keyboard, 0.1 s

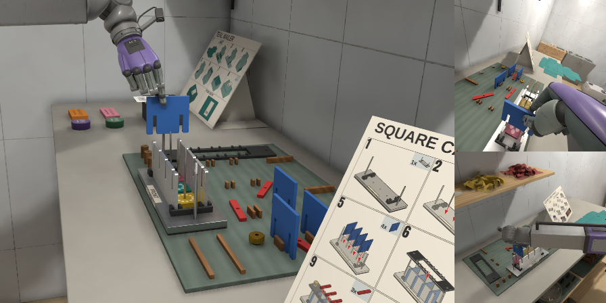R -128 231 1023, 31 95 10, 33 -1 -94, 0, tips 16 45 122, 16 60 122, 7 34 73, -8 29 64, -17 30 57. Base. Camera 1229, 1 32 95, 100 -4 0

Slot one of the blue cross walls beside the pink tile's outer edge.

> f6 s1
